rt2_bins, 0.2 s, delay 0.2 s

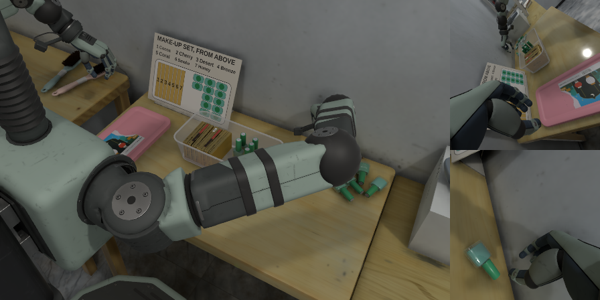R 642 -263 68, 17 0 -99, 78 61 13, 13, tips 13 21 105, 13 57 106, 6 37 62, -8 34 55. L 399 281 175, 1 0 -100, -47 88 -1, 23, tips 12 -22 104, 18 -57 105, 4 -57 106, -11 -57 102. Base. Camera -146 -520 795, 57 41 -71, 57 -82 -1

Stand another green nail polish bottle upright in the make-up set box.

0 128 128 128 128 128 128 214 128 128 128 128 128 128 128 128 128 128 128 128 128 128 128 128 128 128 182 128 128 128 128 128 128 128 128 128 128 128 128 128 128 128
